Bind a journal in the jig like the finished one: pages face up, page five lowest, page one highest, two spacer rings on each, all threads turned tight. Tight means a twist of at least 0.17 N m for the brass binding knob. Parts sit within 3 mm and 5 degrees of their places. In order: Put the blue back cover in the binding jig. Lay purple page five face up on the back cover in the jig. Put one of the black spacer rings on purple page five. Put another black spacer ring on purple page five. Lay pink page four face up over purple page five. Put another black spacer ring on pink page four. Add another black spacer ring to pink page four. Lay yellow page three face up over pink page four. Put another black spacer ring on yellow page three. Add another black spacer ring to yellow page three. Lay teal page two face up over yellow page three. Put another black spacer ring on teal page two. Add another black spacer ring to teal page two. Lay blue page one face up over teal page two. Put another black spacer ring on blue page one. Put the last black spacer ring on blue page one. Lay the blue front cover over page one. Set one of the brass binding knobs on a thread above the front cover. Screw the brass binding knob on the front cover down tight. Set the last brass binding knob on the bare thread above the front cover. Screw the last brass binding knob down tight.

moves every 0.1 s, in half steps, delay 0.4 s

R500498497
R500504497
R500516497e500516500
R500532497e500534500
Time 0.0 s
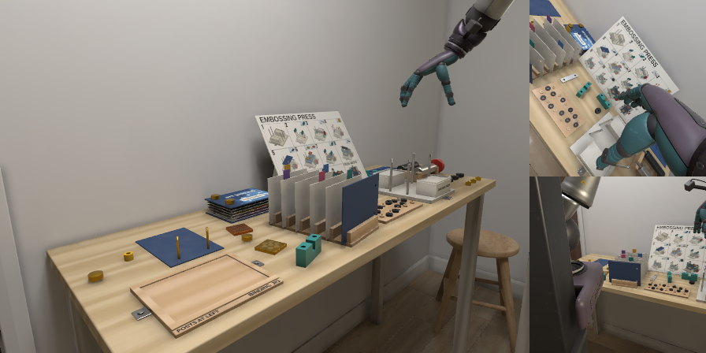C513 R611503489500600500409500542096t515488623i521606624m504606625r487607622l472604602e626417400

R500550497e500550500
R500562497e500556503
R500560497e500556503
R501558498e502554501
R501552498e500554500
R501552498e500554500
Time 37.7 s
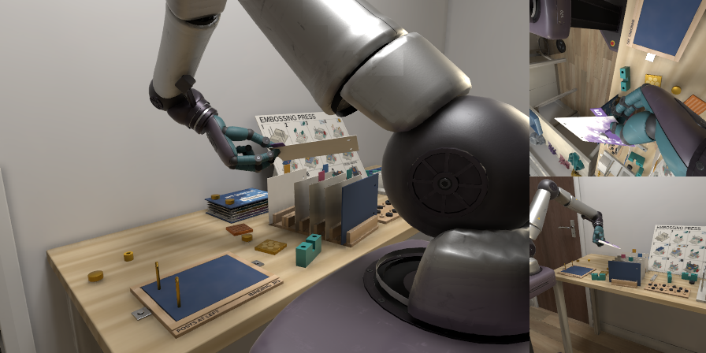C513 R501524415599510514496592461000t515543623i524554625m506554625r490542556l478542551e488454353

R472534483517546505500
R473536485517544505500
R474536488517546507500
R476536488514546509500
R480534492514546509500
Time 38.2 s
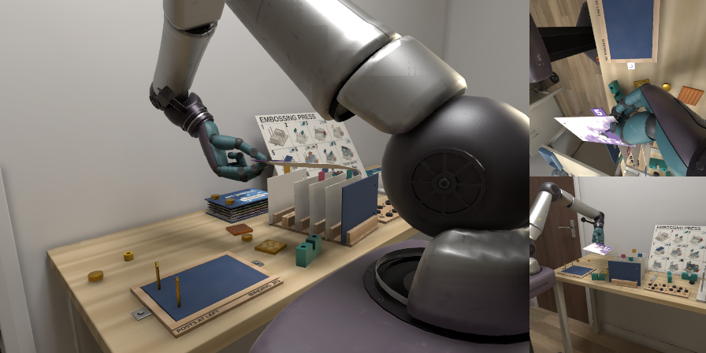C513 R495529409598514484483596480000t515543623i524554625m506554625r490542556l478542551e486458356

R482532490512546508500
R483530493511548505500
R487526494507548504500
R489524495505550504500
R492522493504550501500
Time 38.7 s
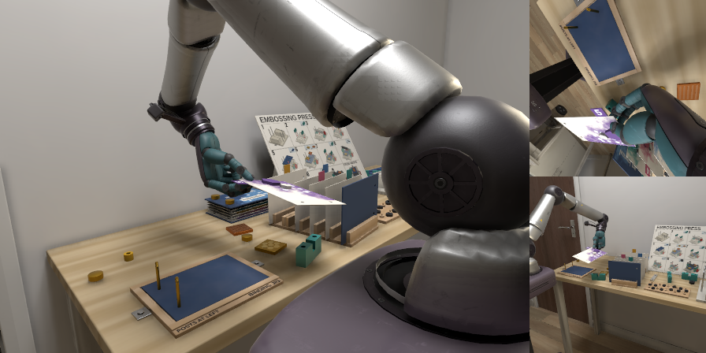C513 R489537406586522455474597498000t515543623i524554625m506554625r490542556l478542551e485461360

R494520494503550499500t501518492i498491497r500501500
R495516494499548497500
R497514495497548497500e505514518
R497512495495548494500
R497510495496548492500
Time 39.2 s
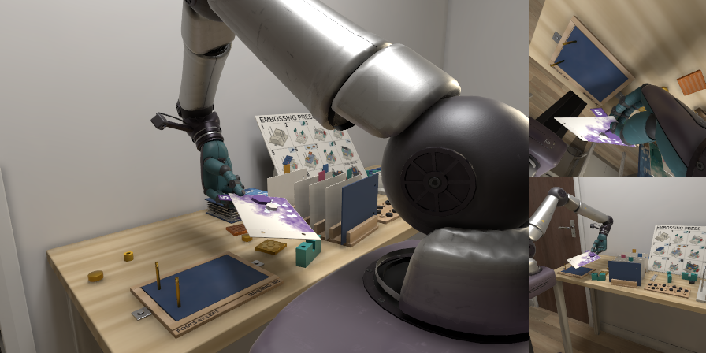C513 R485543403565528429474596513000t515543623i524554625m506554625r490542556l478542551e487463364

R499510496494548492500
R500510494494548492500
R502510494494548492500
R502508494492548491500
R502508494492548491500
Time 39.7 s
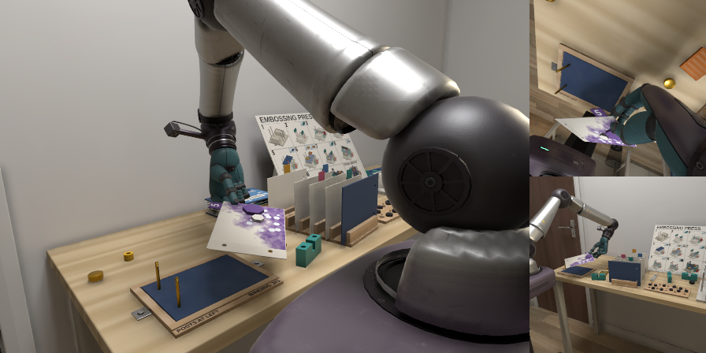C513 R482547401537525410483597519000t514543623i524554625m506554625r490543556l478542551e488466368

R502508492490548491500
R502508492491546489500
R502508492491546489500
R502508492490544491500
R502516492492536493500
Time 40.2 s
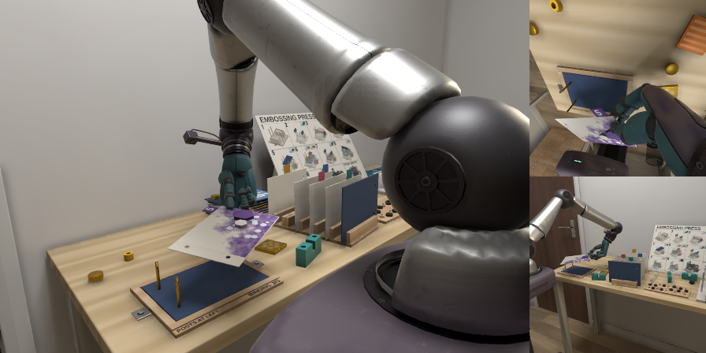C513 R481549400505518402496598518000t514543623i524554625m506554625r490543556l478542551e491466371

R502526494493524496500e495514509
R501528496
hold
hold
hold
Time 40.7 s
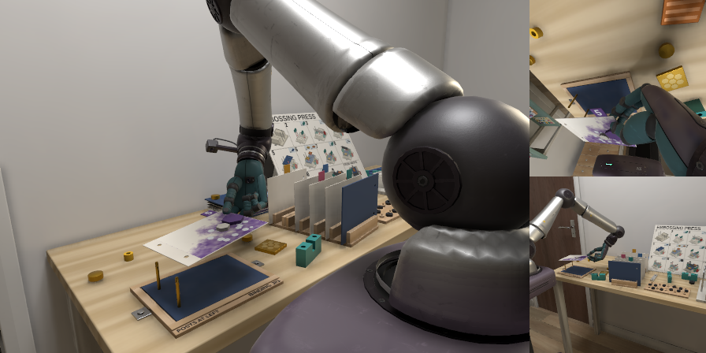C513 R480551399474512404508599511000t514543623i524554625m506554625r490543556l478542551e493465372

hold
R503508503504504499500
R505514506508508500500
R506518506508508500500
R505520504508506500500
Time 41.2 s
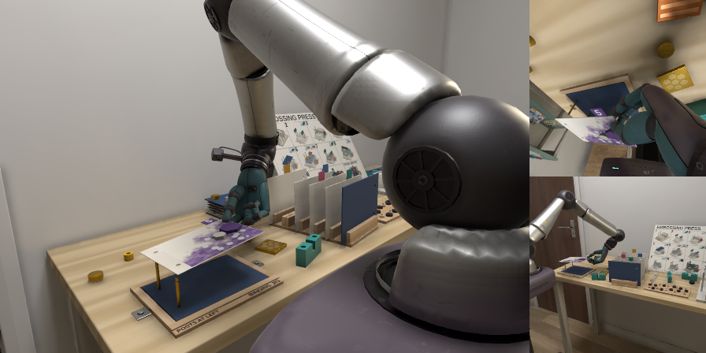C513 R480554399470511405509599509000t514543623i524554625m506554625r490543556l478542551e492468373

R504518501507504498500
R501516498506502495500
R499510497507500492500
R497510495510500488500
R497508495512500487500
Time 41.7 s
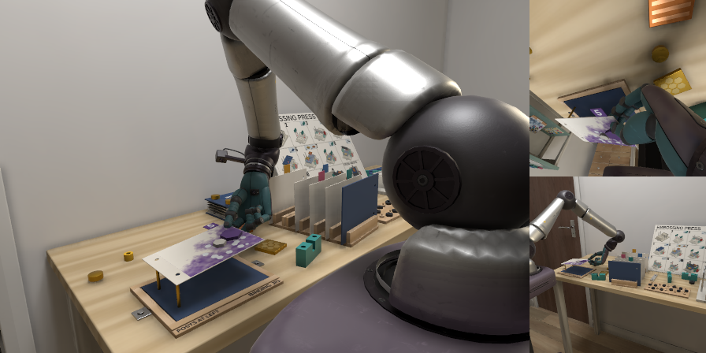C513 R480558400466516407510599513000t514543623i524554625m506554625r490543556l478542551e493467373

R497508495512500487500
R497508495512500489500
R499506497512500489500
R499504497
R501502498
